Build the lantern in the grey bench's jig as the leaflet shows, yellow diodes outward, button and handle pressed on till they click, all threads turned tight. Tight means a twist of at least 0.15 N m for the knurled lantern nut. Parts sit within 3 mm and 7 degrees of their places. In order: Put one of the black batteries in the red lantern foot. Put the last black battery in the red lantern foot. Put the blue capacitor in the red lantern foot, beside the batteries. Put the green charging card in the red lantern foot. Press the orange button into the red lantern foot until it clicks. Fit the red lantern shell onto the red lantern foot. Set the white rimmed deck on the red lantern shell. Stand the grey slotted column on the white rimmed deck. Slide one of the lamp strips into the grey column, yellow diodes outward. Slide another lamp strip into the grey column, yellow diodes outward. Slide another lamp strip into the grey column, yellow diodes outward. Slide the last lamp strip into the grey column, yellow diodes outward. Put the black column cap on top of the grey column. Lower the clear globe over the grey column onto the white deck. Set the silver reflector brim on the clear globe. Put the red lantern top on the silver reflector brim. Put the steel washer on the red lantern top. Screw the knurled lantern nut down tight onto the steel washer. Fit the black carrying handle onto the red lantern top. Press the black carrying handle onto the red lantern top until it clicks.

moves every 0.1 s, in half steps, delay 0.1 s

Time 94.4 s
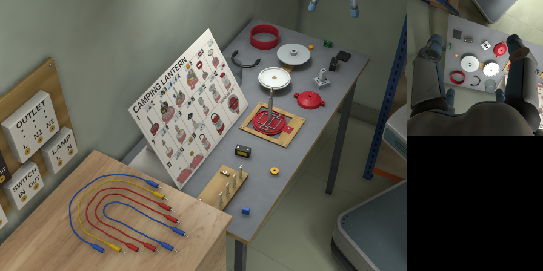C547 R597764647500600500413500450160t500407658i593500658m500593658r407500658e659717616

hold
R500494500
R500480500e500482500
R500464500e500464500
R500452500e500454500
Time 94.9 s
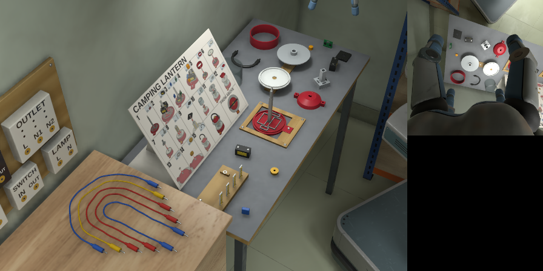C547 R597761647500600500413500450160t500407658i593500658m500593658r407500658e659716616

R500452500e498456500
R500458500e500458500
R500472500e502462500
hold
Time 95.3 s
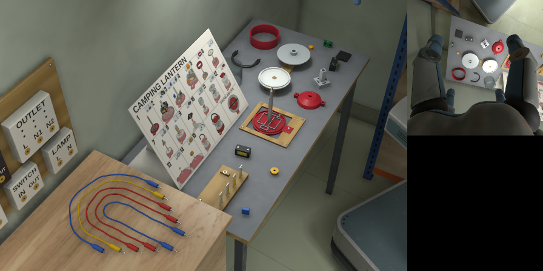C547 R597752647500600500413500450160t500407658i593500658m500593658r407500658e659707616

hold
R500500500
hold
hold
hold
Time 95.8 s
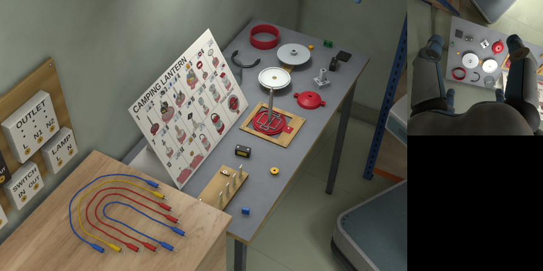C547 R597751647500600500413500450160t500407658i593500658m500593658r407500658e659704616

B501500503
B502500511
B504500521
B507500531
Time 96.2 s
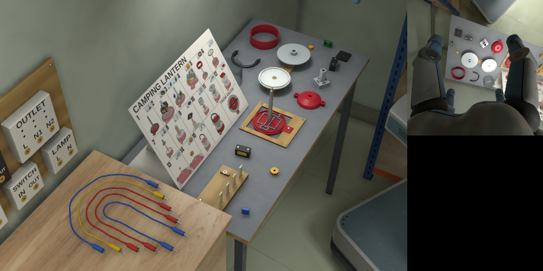C547 R595751646500600500414500449160t500407658i593500658m500593658r407500658e659704616

B509500539
R498500500 B510500547
B512501555
B513501562
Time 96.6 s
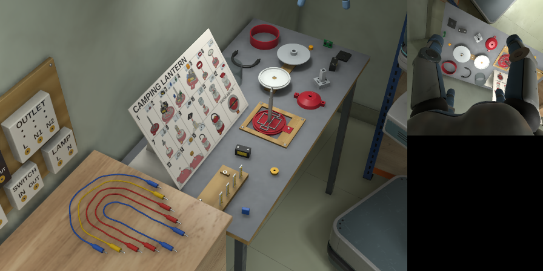C547 R583751637500600500421500438160t500407658i593500658m500593658r407500658e651704615

R498500498 B515501566
B516501570
B517501576
B517501579
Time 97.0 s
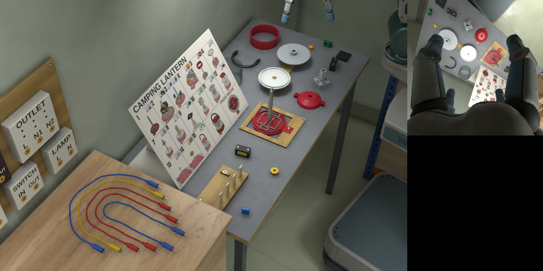C547 R566751618500600500436500423160t500407658i593500658m500593658r407500658e637704611

B518501581
B518502582
R500500500 B518502582
B517502580
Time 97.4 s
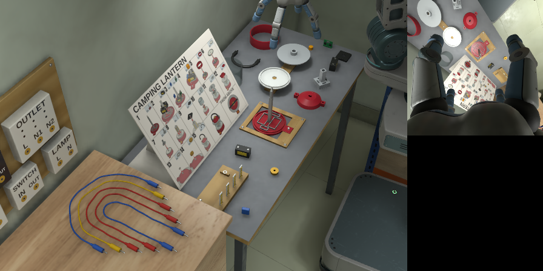C547 R551751592500600500456500410160t500407658i593500658m500593658r407500658e622704602

B517502576
B516501573
B515501569
B514501564
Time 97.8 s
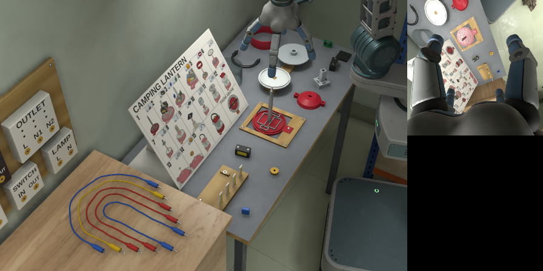C547 R543751564500600500478500402160t500407658i593500658m500593658r407500658e610704591

B513501558
R500500502 B512501550
B510501543
B507501535
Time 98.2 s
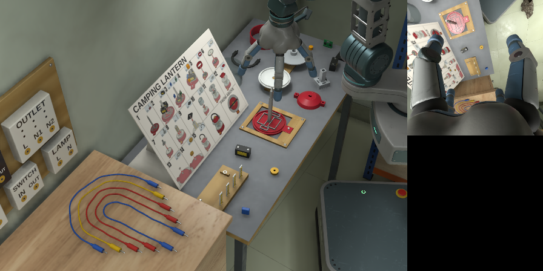C547 R542751544500600500495500400160t500407658i593500658m500593658r407500658e602704580

B505501526
R500500502 B504501517
R499500504 B502501508
hold
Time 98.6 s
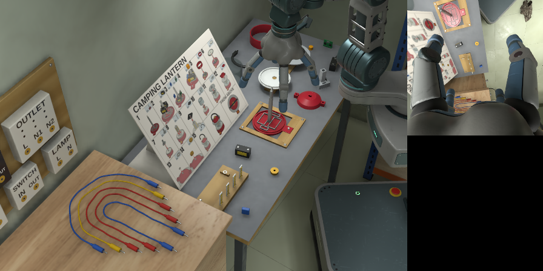C547 R542751535500600500502500400160t500407658i593500658m500593658r407500658e600704575

hold
hold
hold
B500500500
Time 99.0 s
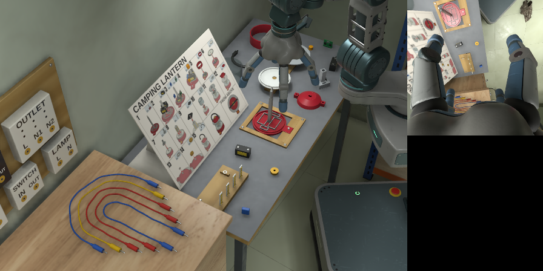C547 R542751536500600500502500400160t500407658i593500658m500593658r407500658e600704575

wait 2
Rt500507500i515500492m500500499r500500499
Rt500526506i517500491m500490503r510500503
Rt500533506i517500490m500489503r511500503
Rt500533503i516500489m500488503r512500503
Rt500533499i515500489m500491502r509500502
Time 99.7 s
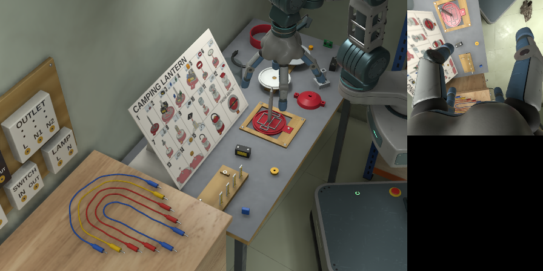C547 R542751536500600500502500400132t500434663i609500649m500585660r415500660e600704575

Rt500526497i514500489m500492501r508500501
Rt500522495m500493501r507500501
Rm500493501r507500501
Rt500506497m500494500r506500500
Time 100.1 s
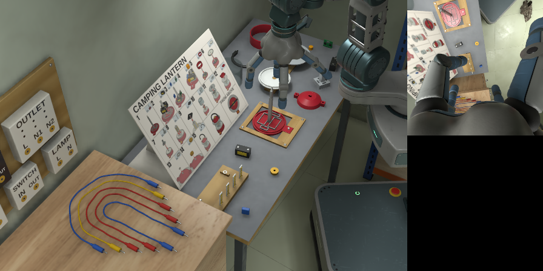C547 R542751536500600500502500400091t500466659i624500638m500576661r424500661e600704575

Rm500494500r505500500
Rm500495499r505500499
Rm500495499r505500499
Rm500495499r505500499
R497508505m500494499r506500499
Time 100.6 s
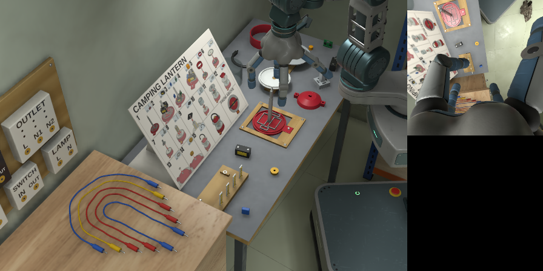C547 R542751536500600500502500400079t500470657i625500637m500568661r432500661e600704575

R490524514500496500500m500494499r506500499
R486538523498494500500m500494499r506500499
R482544526498492502500m500494499r506500499
R482544526498492502500m500494499r506500499
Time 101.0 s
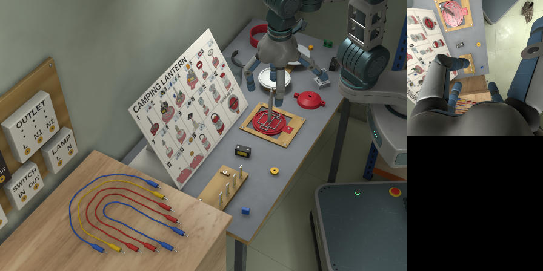C547 R540757539500600500505500400072t500470657i625500637m500561660r439500660e600704577

R482544524498492502500m500494498r506500498
R478558533496488503500r505500498
R470578546494482503500
R463596554493478503500
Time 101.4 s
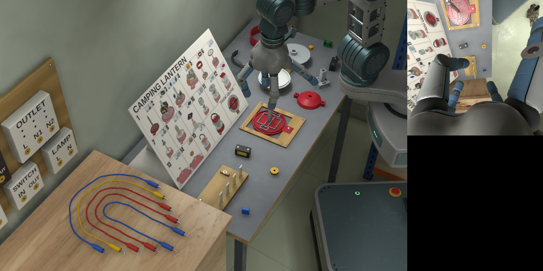C547 R536768545498600498513498401066t500470657i625500637m500554658r446500658e600704581

R460602556493476503500
R463604554493476505500
R468606549495476505500
R475610537495478505500
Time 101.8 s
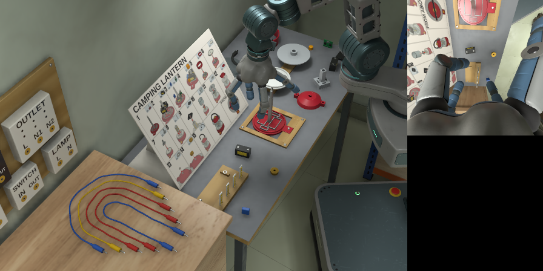C547 R528790556497600493530494405065t500470657i625500637m500554658r447500657e595706586

R482616526494482503500
R490616514496488503500
R495610507
R498588502
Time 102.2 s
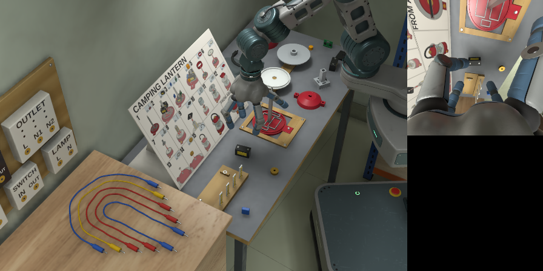C547 R525814561497599489541491409065t500470657i625500637m500554658r447500657e585709587

R500560500
R502532500
R500512498
hold
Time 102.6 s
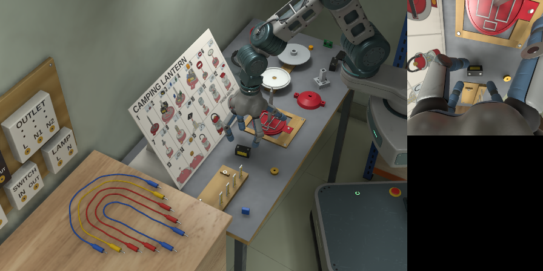C547 R525825561497599489541492409065t500470657i625500637m500554658r447500657e579713585

R500500500
hold
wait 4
R500514500
R500528500
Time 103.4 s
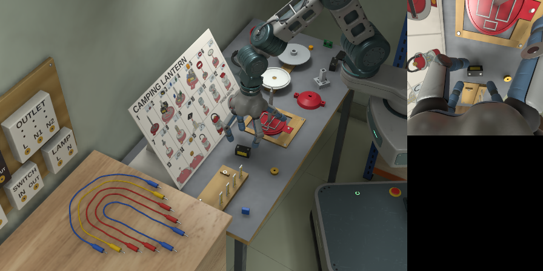C547 R525825561496599489541492409065t500470657i625500637m500554658r447500657e579713585

R500540500
R500542500
R500534500
R500522500
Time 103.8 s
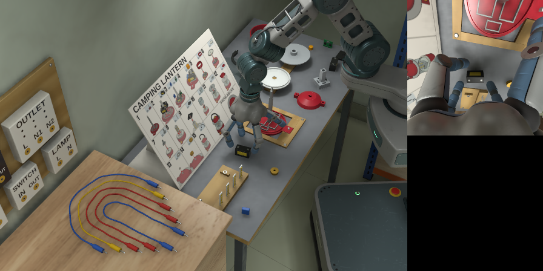C547 R525833561497599490541492409065t500470657i625500637m500554658r447500657e574716584

R500510500
hold
hold
Rm500494500r505500500
hold
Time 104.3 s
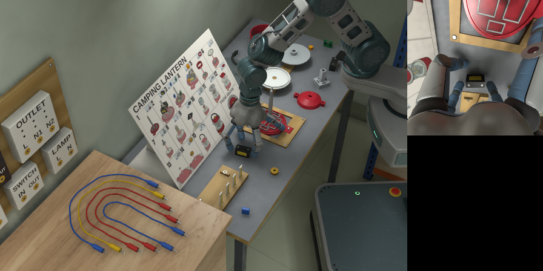C547 R525836561496599489541492409065t500470657i625500637m500554658r447500657e573717583

Rm500494500r505500500
Rm500494500r505500500
R500500500502498500500m500494500r505500500
Rm500494500r505500500
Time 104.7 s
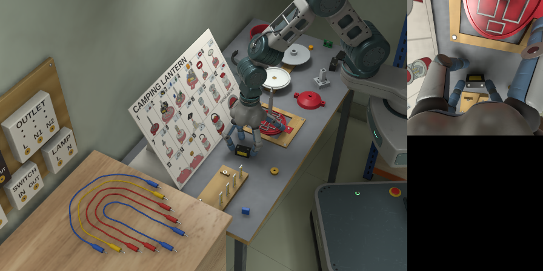C547 R525836561497599490541492409058t500470657i625500637m500547658r452500657e573717583

R500500500500500500500m500495500r505500500
Rm500495500r505500500
Rm500494499r505500500
Rm500493499r505500500
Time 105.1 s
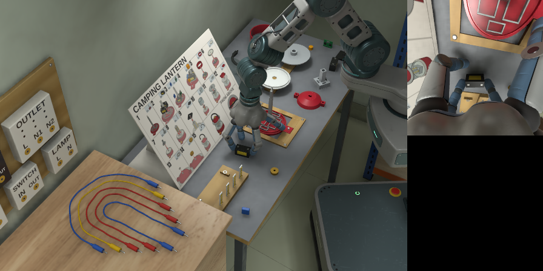C547 R525836561497599490541492409055t500470657i625500637m500543658r456500658e573717583

Rm500492498r506500499
Rr507500499
Rr508500498
R502490500500502500500
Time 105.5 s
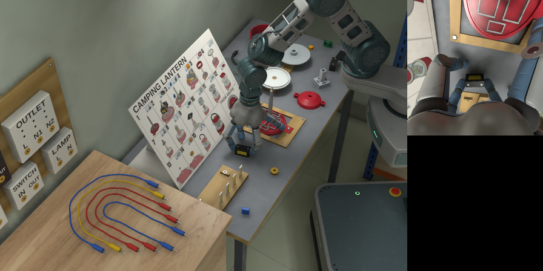C547 R525836561497599490541492409053t500470657i625500637m500542658r456500658e573717583

R502472500500506500500
R507446503500522500500
R518420511500544500500
R530406519500564500500e582458527
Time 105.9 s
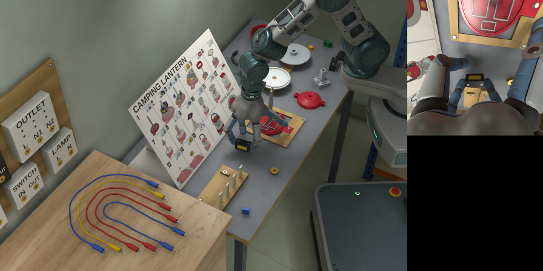C547 R526828561495599490531492405053t500470657i625500637m500542658r456500658e577714584

R539404523500576500500e591462530
R541410525500580498500
R543416524500582498500
R545422524500582498500
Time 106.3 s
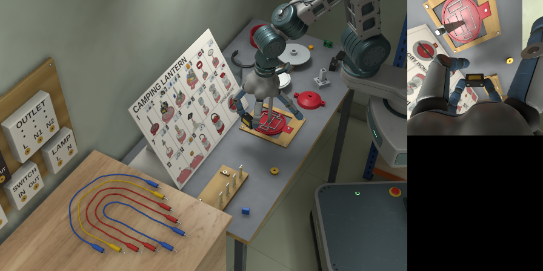C547 R533808566490599494477492403053t500470657i625500637m500542658r456500658e595706590

R548426530500582498500
R553430533502582498500
R560432536502582498500
R564460537500580498500
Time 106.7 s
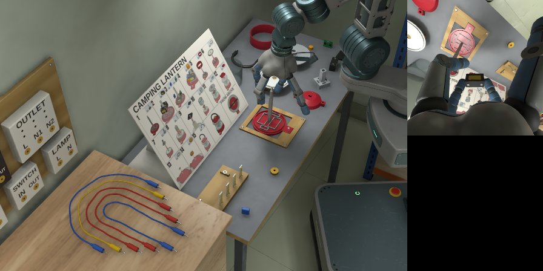C547 R544793573489599501426492433053t500470657i625500637m500542658r456500658e613704594

R562510537500576498500
R546550528500560498500
R521568514502532498500
R507570503502510498500e467492496
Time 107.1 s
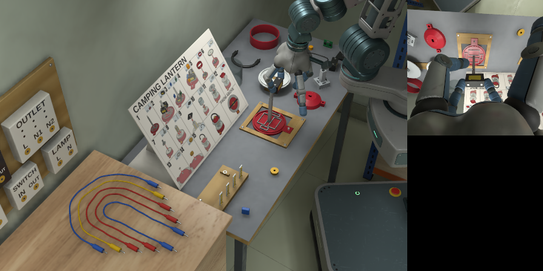C547 R555796579490599505403492475053t500470657i625500637m500542658r456500658e625706597

R500568500e456490502
R500562500e456492504
R500558500e457494500
R502556500e457496496
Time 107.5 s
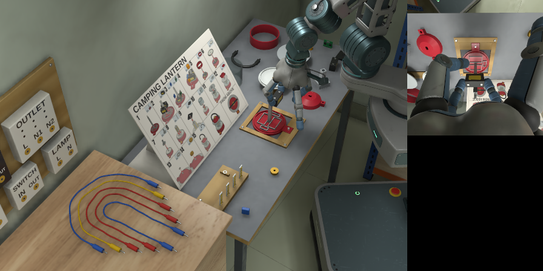C547 R555810579492599506403493477053t500470657i625500637m500542658r456500658e617704597

R502556500e456500492
R500556500e453504489
R500556500e451508487
R500552500e455510488
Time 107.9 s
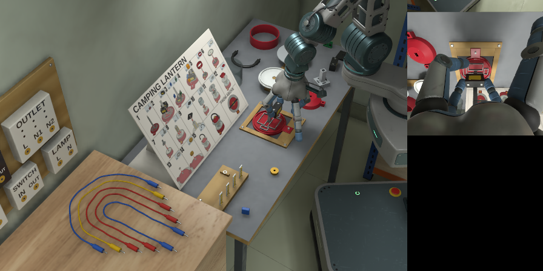C547 R555823579492599506403494477053t500470657i625500637m500542658r456500658e606704595

R500544500e464512491
R500528500e477510496
R500512500
hold
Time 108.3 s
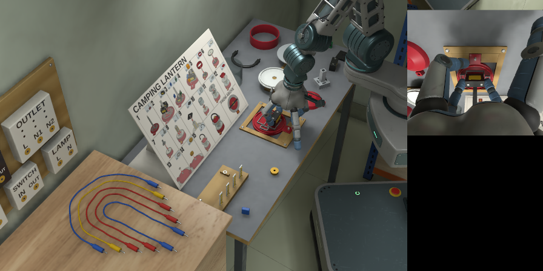C547 R555831579492599506403493477053t500470657i625500637m500542658r456500658e598706592

hold
hold
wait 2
R500502498500502502500
R500504498500504502500
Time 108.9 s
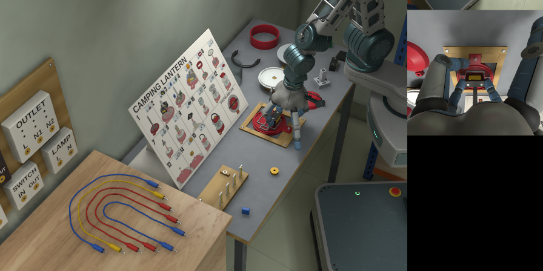C547 R555831579491599506403493477053t500470657i625500637m500542658r456500658e598707592

R500502498500502502500
hold
R500502500
R500506500
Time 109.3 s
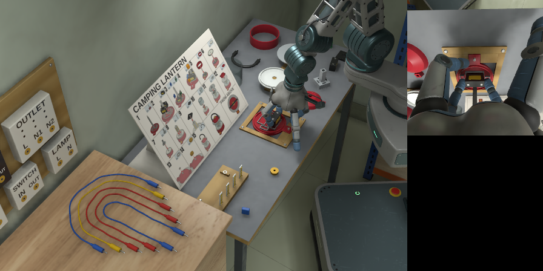C547 R555831579490599506403492478053t500470657i625500637m500542658r456500658e598707592

R500506500e497506505
R502504500e501506508
hold
R500502500
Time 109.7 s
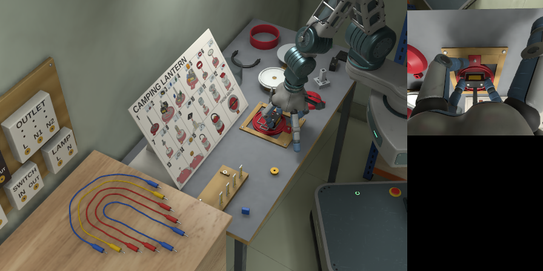C547 R555833579490599506403492478053t500470657i625500637m500542658r456500658e597707592

hold
hold
R500498500
hold
hold
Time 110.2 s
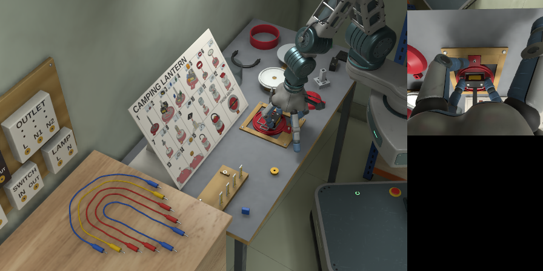C547 R555833579490599506403492478053t500470657i625500637m500542658r456500658e597708592

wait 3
R500502500
R500504500
R500506500
R500504500e498506502
R500502500e501506504
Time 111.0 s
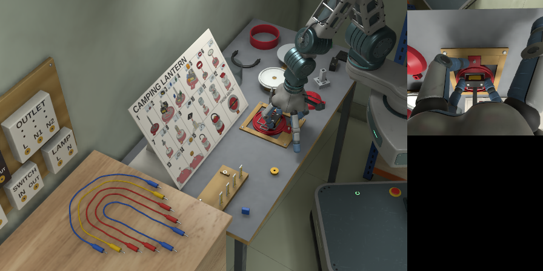C547 R555834579490599506403492478053t500470657i625500637m500542658r456500658e596708592

Re501504504
hold
hold
hold
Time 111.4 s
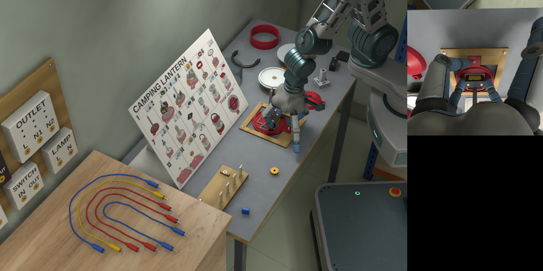C547 R555834579490599507403492478053t500470657i625500637m500542658r457500658e597709593

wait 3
Rt500493500i493500506m500508501r493500501
hold
Rt500493500m500508501r492500501
Rt500492500i493500505m500508501r494500500
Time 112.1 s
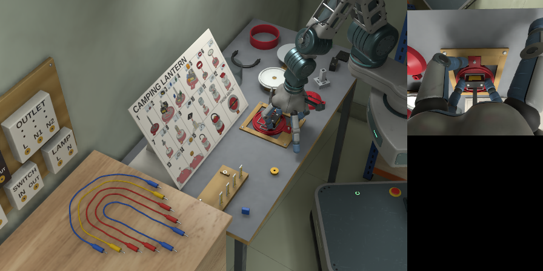C547 R555834579490599506403492478062t500465657i621500640m500546658r453500658e597709593

Rt500491500i493500505m500508500r496500499
Rt500491500i493500505m500508500
Rt500491500i493500505m500508500
Rt500491500i493500505m500508500
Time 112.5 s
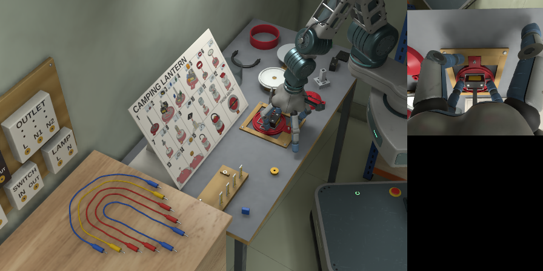C547 R555834579490599506403492478081t500455658i614500646m500555659r447500658e597709593

Rt500494500i493500505m500508500
Ri493500505m500508500
Ri492500504m500508499
Ri492500504m500508499
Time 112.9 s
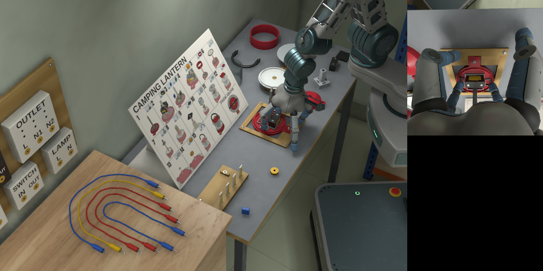C547 R555834579490599506403492478098t500447657i606500651m500564659r447500658e597709593

Ri492500504m500508499
R500492500i492500504m500508499
R500474500i492500504m500508499
R500448500i492500503m500508498
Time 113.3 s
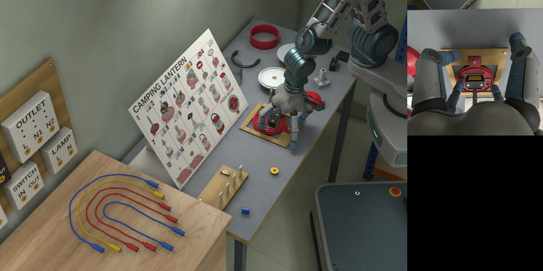C547 R555833579490599506403492478107t500447657i597500656m500573658r447500658e597708593

R500422500i492500503m500508498
R500402500i492500503m500508498
R500388500i492500503m500508498
R506388511500508498500i492500503m500508498
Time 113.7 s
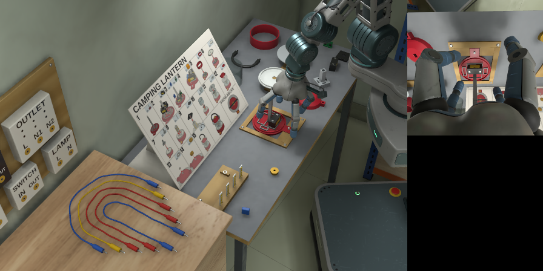C547 R555818579490599506403492478116t500447657i588500660m500582656r447500658e609704600

R516396532501522496500i492500502m500508497
R532424559501534494500i492500502m500508497
R544462583501540494500i492500502m500508497
R553496600501546494500i492500502m500508497
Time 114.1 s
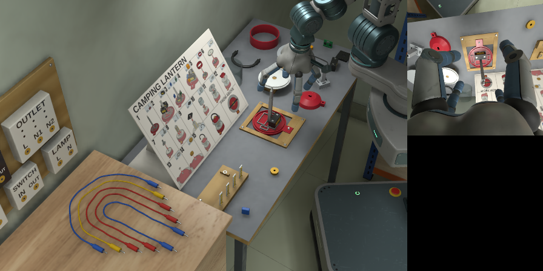C547 R559798585492599507401493491125t500447657i579500663m500591653r447500658e623704608

R557514605501550494500i492500502m500508497e552502529
R558522603499552492500i492500502m500507497
R558528603499554492500i491500501m500506497
R554534602499556494500i491500501m500505498
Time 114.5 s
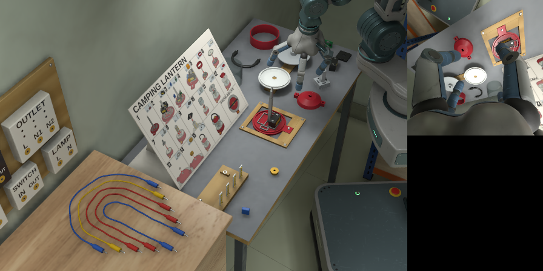C547 R571799606500600508403498525134t500447657i570500665m500600650r447500658e635704614

R553540600499556494500i491500501e515496513
R553544600497556494500i491500501m500503499e504498522
R553548598497554494500i491500500m500503499e494500522
R550552594497550496500i491500500m500503499
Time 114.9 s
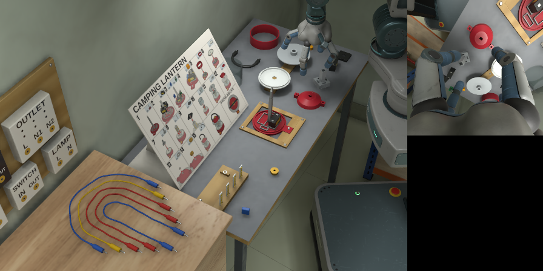C547 R582807627507600504421503562139t500447657i560500666m500605648r447500658e638704617

R550556594498548498500i491500500m500503499
R552554592498544498500i491500500m500503499
R548550582498536498500i492500500m500503499
R537540566500526498500i492500499m500503499
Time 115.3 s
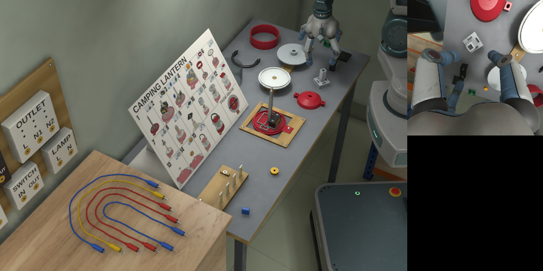C547 R593819647510600498448507585142t500447657i550500666m500608647r447500658e634705623

R525528546500516500500i492500499m500503499
R513514524500508500500i492500499m500503498
R504504509i492500499m500503498
Ri494500499m500503498
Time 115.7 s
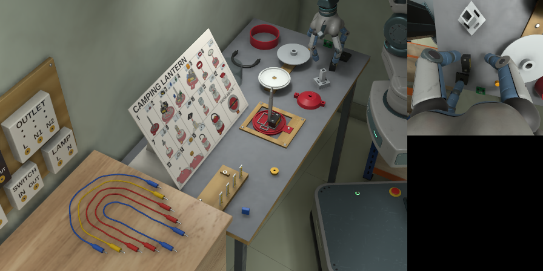C547 R599825657510599495460508591146t500447657i541500665m500612645r447500658e631707630

Ri496500499
Ri497500499
Ri497500499m500502499
Rm500502499
Ri497500499m500502499
Rm500502499
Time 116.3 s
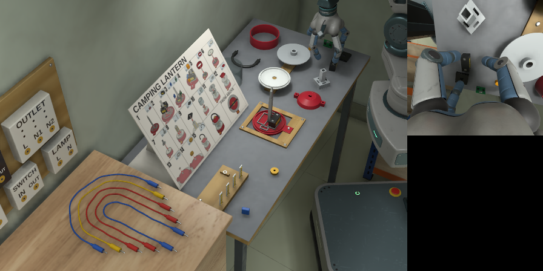C547 R599825657510599496460508591150t500447657i532500663m500616643r447500658e631707630

Ri498500499m500502499
Ri498500499m500502499
Ri498500499m500503498
Ri498500499
Ri498500499m500503498
Ri498500499
Ri498500499
Ri498500499m500502498
Ri498500499m500502498
Ri498500499
Ri498500499m500502499
Ri498500499
Ri498500499m500502499
Ri498500499m500503498
Ri498500499
